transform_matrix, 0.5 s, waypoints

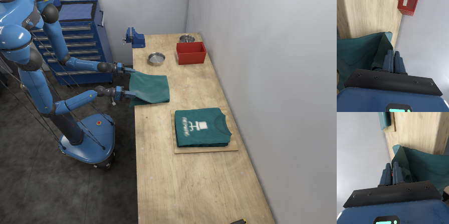R 525 -138 988, 96 -3 -27, -27 1 -96, 9. L 532 100 987, 96 -2 -27, 27 0 96, 8. Base. Camera 603 -1023 1991, 11 57 -81, 99 -15 3
right matrix: -0.028 -0.268 0.963 0.525 -1.000 0.006 -0.028 -0.138 0.001 -0.963 -0.268 0.988; gripper: 0.009
left matrix: 0.025 0.266 0.964 0.532 1.000 -0.003 -0.025 0.100 -0.003 0.964 -0.266 0.987; gripper: 0.008
base: 0.000 0.000 0.000

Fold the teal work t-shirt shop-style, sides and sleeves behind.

right matrix: -0.020 -0.450 0.893 0.533 -1.000 0.009 -0.018 -0.133 0.000 -0.893 -0.451 1.004
left matrix: 0.027 0.449 0.893 0.541 1.000 -0.015 -0.023 0.095 0.003 0.893 -0.449 1.003; gripper: 0.006
base: -0.001 0.000 0.000
